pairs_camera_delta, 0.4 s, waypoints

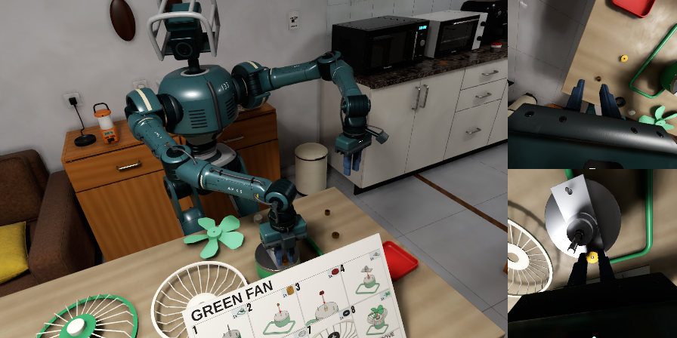R 82 238 874, 9 85 52, 95 -22 21, 20. L 307 0 1033, 9 85 52, -81 37 -46, 29. Base. Camera 759, -9 -85 -52

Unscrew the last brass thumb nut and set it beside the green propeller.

R: position x=+0 y=-3 z=-3 rotation rx=-3.1 ry=-26.9 rz=-16.5 grip=-20 | L: position x=+0 y=+0 z=+0
